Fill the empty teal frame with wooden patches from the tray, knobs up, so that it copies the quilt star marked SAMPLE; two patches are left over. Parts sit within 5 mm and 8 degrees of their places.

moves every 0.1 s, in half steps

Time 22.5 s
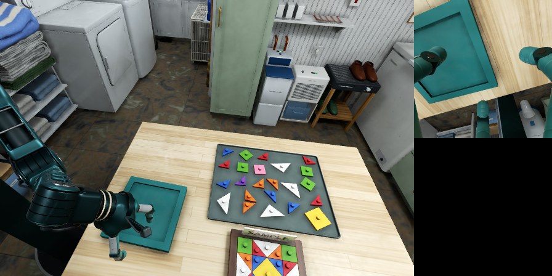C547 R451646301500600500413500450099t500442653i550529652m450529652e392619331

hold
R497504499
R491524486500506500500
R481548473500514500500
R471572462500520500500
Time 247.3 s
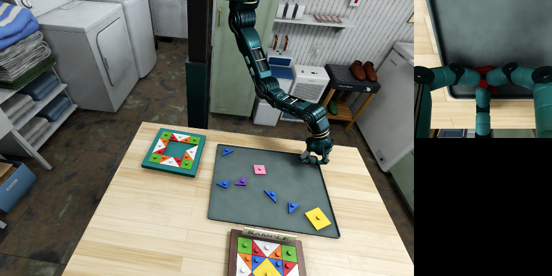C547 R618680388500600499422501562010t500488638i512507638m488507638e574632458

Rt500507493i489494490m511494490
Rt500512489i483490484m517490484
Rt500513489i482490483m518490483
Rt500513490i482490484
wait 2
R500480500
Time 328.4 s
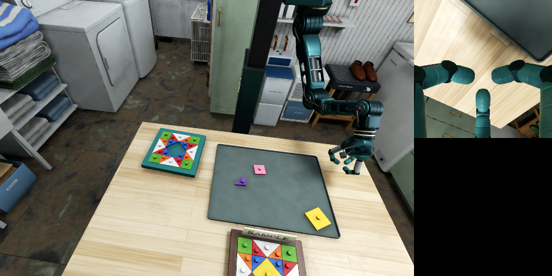C547 R638665370500600500505500600024t500480636i518510636m482510636e630638446

B504501447
R496498500 B505501441
B506501434
R500500500 B507501429
B507501422
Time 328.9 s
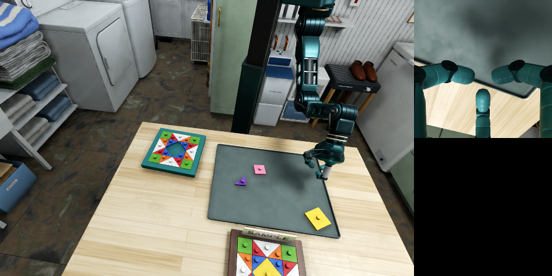C547 R609664364500600500526500596024t500480636i518510636m482510636e617638440

B508501417
B508501413
B508501410
R500500500 B508501408
B509501408
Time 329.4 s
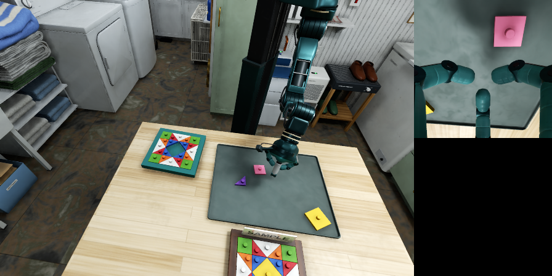C547 R568664367500600500554500584024t500480636i518510636m482510636e599638436

B509501407
B509501406
B509501407
B508501409
B508501413
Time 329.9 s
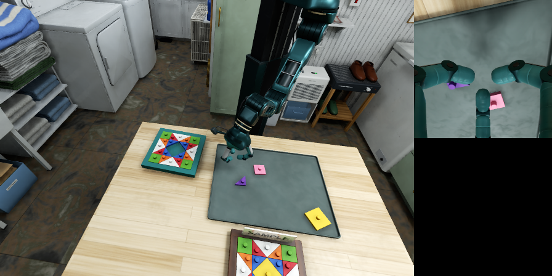C547 R529664382500600500577500564024t500480636i518510636m482510636e580638438

B508501417
B508501422
B507501425
B507501433
B507501439
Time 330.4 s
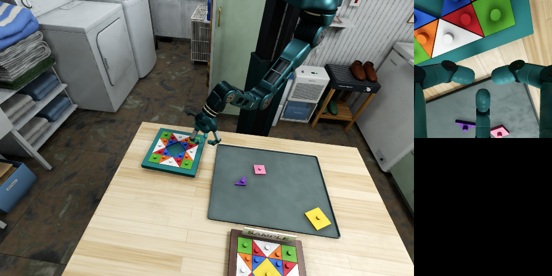C547 R501664402500600500590500543024t500480636i518510636m482510636e565638445

R502500499 B506502447
B505502454
B505502463
B505502472
R502500499 B504502480
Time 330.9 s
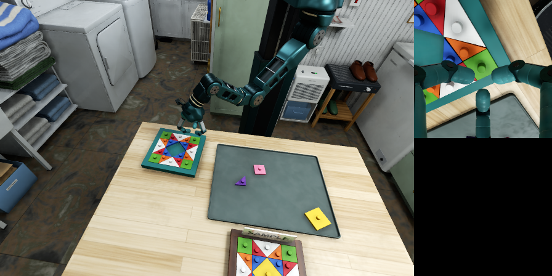C547 R489664416500600500595500530024t500480636i518510636m482510636e557638450

B502502488
R501498497
hold
hold
hold
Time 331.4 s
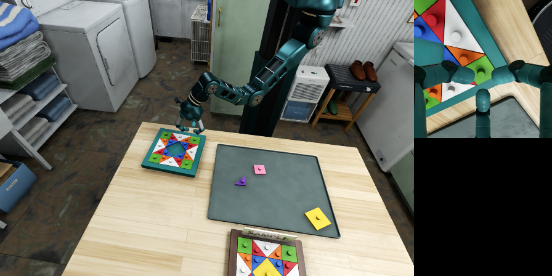C547 R488664417500600500596500528024t500480636i518510636m482510636e556638450

hold
hold
hold
R510500477500496500500 B500500500
R521500449500490500500
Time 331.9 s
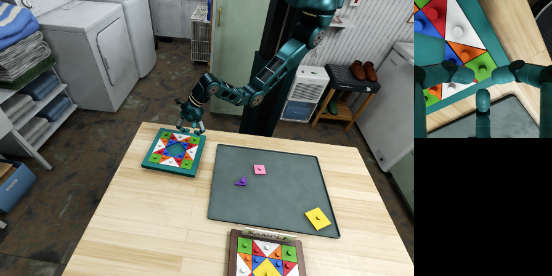C547 R489664414500600500595500530024t500480636i518510636m482510636e556638450

R534500421500484500500
R545500408500482500500
R552500401500480500500
R555498402500480500500
R558498405500480500500
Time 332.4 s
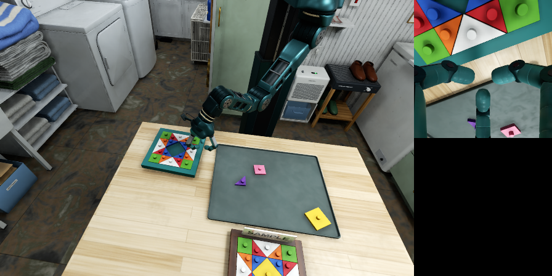C547 R501664390500600500589500546024t500480636i518510636m482510636e561635439

R564500410500480500500
R567500413498480501500
R570500414498480501500
R573500417500480500500
R577500420500480500500
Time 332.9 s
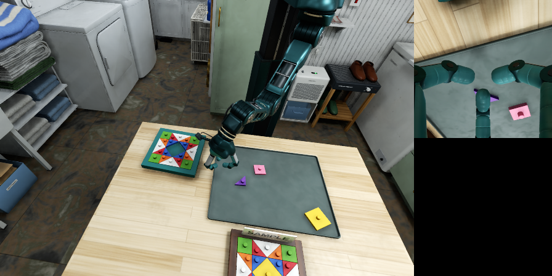C547 R519664368500600501579500561024t500480636i518510636m482510636e569632428

R580500423499480498500
R582498424497480499500
R586500429498482501500
R590500432500482500500
R591500436500480500500
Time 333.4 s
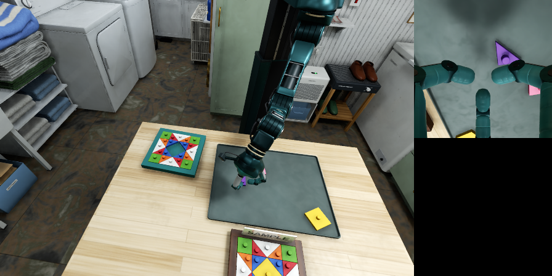C547 R541664349500600501568500573024t500480636i518510636m482510636e579629419

R593498439499480498500
R597500444499482498500
R598498448498482501500
R599500452498480501500
R601500456500480500500
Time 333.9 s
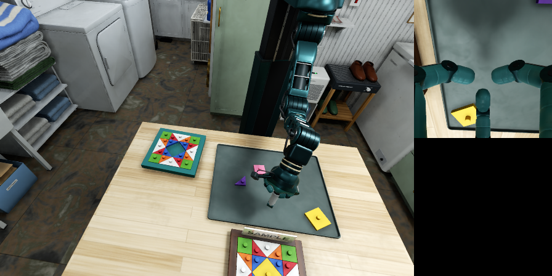C547 R566664335500600500554500584024t500480636i518510636m482510636e591626412

R604500459499482498500
R606500462500482500500
R607504466500482500500
R606508471500482500500
R602516475499482498500
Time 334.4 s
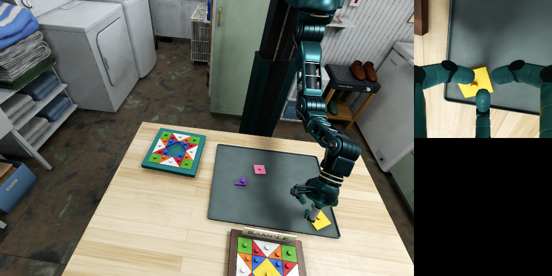C547 R593666326499600501540500592024t500480636i518510636m482510636e604622407

R591526481499484498500
R564534489499490498500
R537534495500494500500
R514522497
R504508499
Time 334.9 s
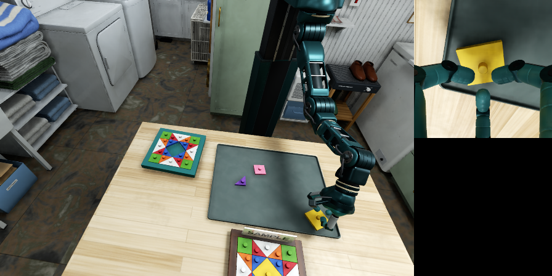C547 R605672324500600501533499594024t500480636i518510636m482510636e611621406

hold
hold
R498512501
R498526501497500499500
R499532503
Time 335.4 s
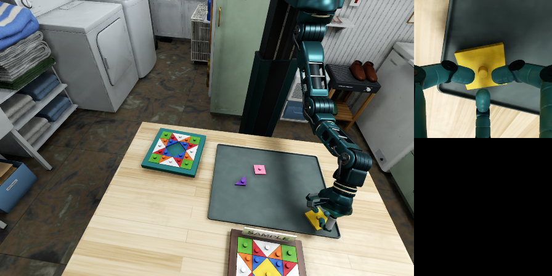C547 R605676324500600500533500594024t500480636i518510636m482510636e611622407

R501528502
R500522500
R500514500
R499506498
R500502500
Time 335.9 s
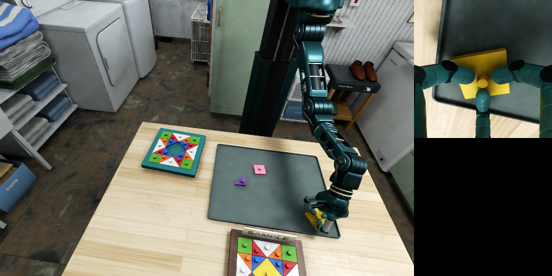C547 R605680324500600500533500594024t500480636i518510636m482510636e611623407

hold
Rt500503500i498499500m502499500
Rt500505500i496498500m504498500
Rt500505500
Rt500504500i496498500m504498500
Rt500504500i496498500m504498500
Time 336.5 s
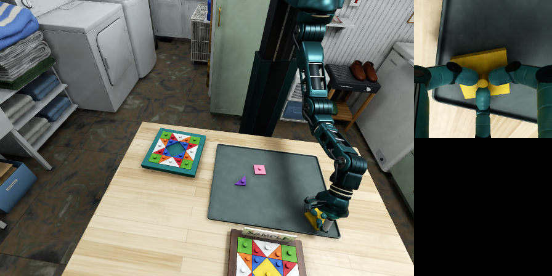C547 R605680324500600499533500594015t500485636i514508636m486508636e611623407

Rt500504500i496498500m504498500
Rt500504500i496498500m504497500
Rt500502498i497498497m504498497
Rt500507494i490494491m511494491
R500502500t500512490i484491485m517490484
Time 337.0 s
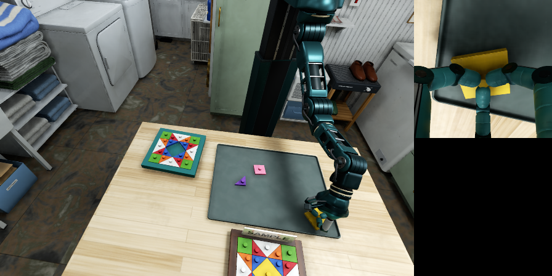C547 R605680324500600499533500594009t500488636i511506636m489507636e611623407

Rt500513490i482490485m518490484
hold
Rt500511492i484491487m516491486
Rt500508494i488493490m513493490
hold
R500496500
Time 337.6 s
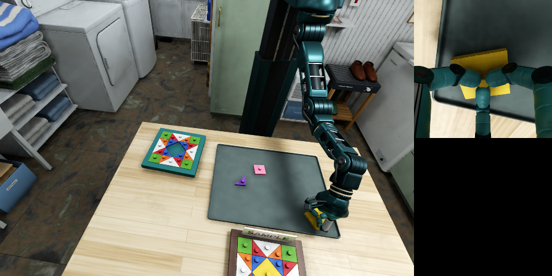C547 R605680324500600500533500594009t500488636i511506636m489507636e611623407

R500482500
R503464501500502500500
R510440505500512500500
R521426511500522500500
R532440516500530500500t500509493i487492489m514492488
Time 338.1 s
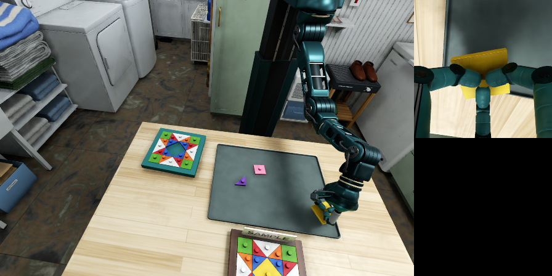C547 R608667326501600499543501590009t500488636i511506636m489507636e612622407

R536466523503536501500t500510492i485491487m516491486
R537488525503538501500t500512491i483490485m517490485
R534496523500536500500m518490484
R527500522500528500500
R519498516502518499500t500509493i486492489m514492488
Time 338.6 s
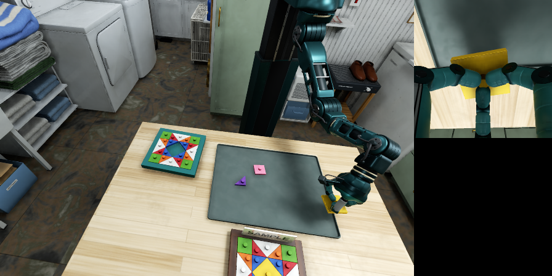C547 R616664331500600499567501574009t500488636i511506636m489507636e619624408

R509498507502508499500t500508494i487493490m513492489
hold
R500500500
hold
B499500499
B493500493
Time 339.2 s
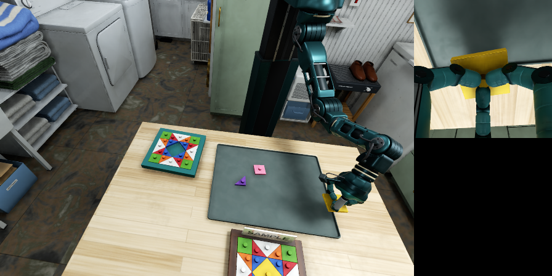C547 R617664332500600500569500573009t500488636i511506636m489507636e620623408

B485500485
B482500482
B488500489
B489500490
B483500484
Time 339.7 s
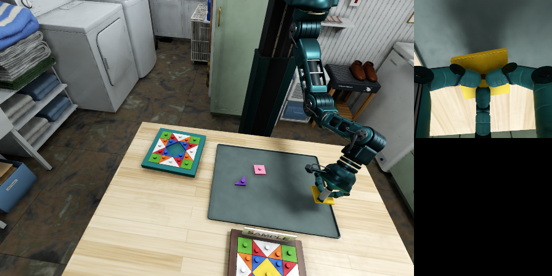C547 R607664339500600500572500569009t500488636i511506636m489507636e615623414

B478500479
B485500485
R497492508498502501500 B494500491
B501500488
B503500477
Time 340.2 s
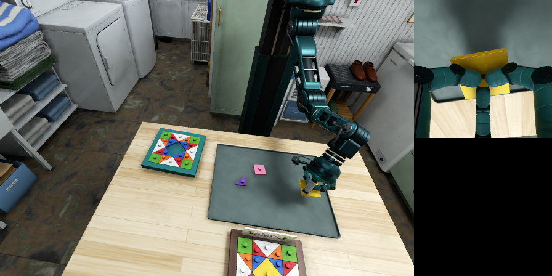C547 R598664345500600499576501565009t500488636i511506636m489507636e610624420

R500506494 B504500464
B503500454
R494494507 B503500444
B504500436
B506500429
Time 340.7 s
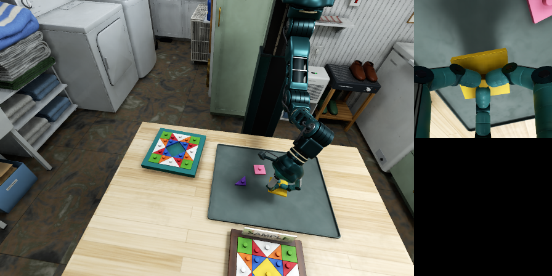C547 R566664347500600499587500549009t500488636i511506636m489507636e594623419

B506500424
R497500499 B506500419
R497498503 B506500416
B507500415
B507500415
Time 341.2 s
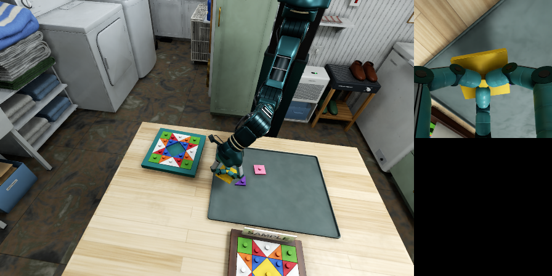C547 R524664361500600500597500525009t500488636i511506636m489507636e567624423

B506500417
B506500421
B506500427
B505500434
B504500441
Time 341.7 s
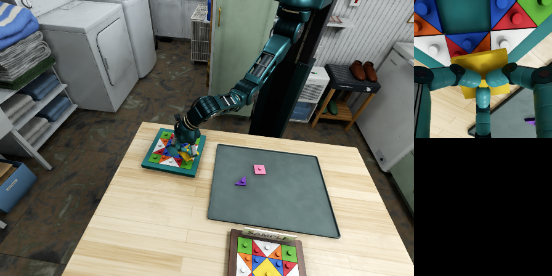C547 R483664388500600500600500496009t500488636i511506636m489507636e544624434

B504500451
B504500461
R501500497 B502500472
R503500497 B501500484
R505498496
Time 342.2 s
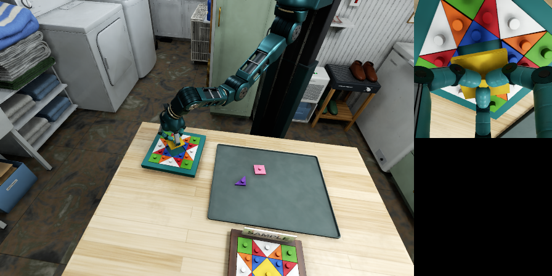C547 R470664400500600500599500485009t500488636i511506636m489507636e535623441

hold
hold
hold
hold
hold
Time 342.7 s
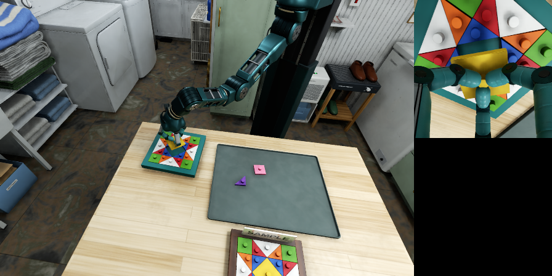C547 R471664400500600500599500486009t500488636i511506636m489507636e535623441

R499512498500498500500
R499526496500496500500
R499534498
R500528500
R501518502
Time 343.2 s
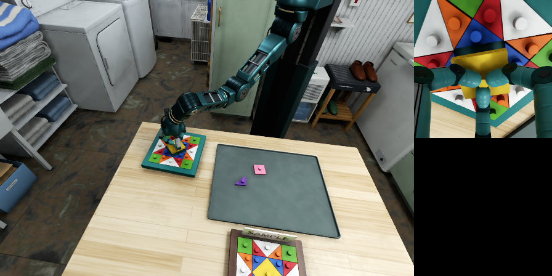C547 R471670399500600500599500487009t500488636i511506636m489507636e536625442

R500506500
hold
hold
hold
R500506500
R500514500
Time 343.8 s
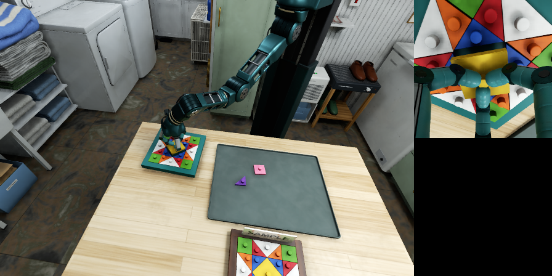C547 R471672399500600500599500487009t500488636i511506636m489507636e536625442

R501518502
R500516500
R500512500
R500510500
R500510500
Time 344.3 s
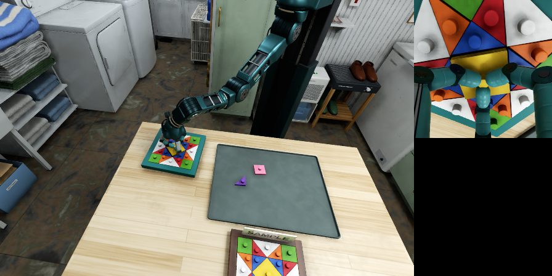C547 R471675399500600500599500487009t500488636i511506636m489507636e536626442

R500510500
R500506500
R500504500
R500502500
hold
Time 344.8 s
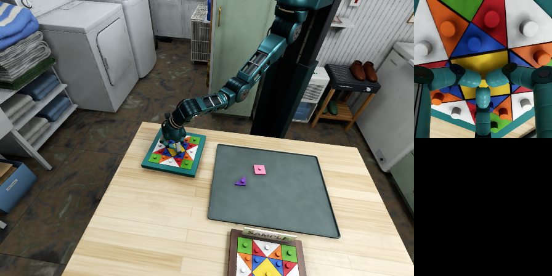C547 R471676399500600500599500487009t500488636i511506636m489507636e536626442

hold
Rt500504498i493496495m507496495
R500498500t500500501i499500500m501500500
Rt500499500i501500500m499500500
Rt500498500i502501500m498501500
Rt500498499i502501499
R500498500t500497499i502501499m498501499
Rt500494500i505503500m495503500
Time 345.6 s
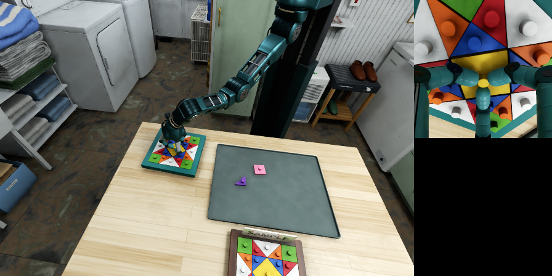C547 R471676399500600500599500487015t500485636i514508636m486508636e536626442

Rm496502500
hold
hold
R500478500t500498500i502501500m497502500
R503452497t500492500i506504500m492505500
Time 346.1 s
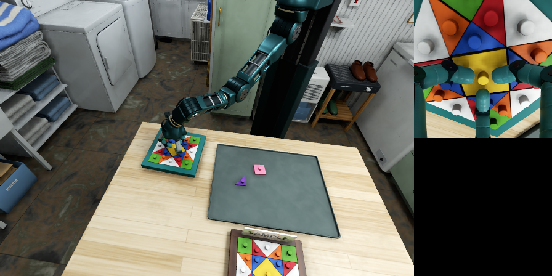C547 R471673399500600500599500487026t500479636i518511636m482511636e536626442

R518424485500498500500t500487502i511506502m488507502
R538416471501496497500t500486507i514508509m486508509
R564430454502494499500t500484515i516509516m485509516
R583456443502494499500t500483513i515509513m485508513
R596480438500492500500t500483508i516509507m485509507
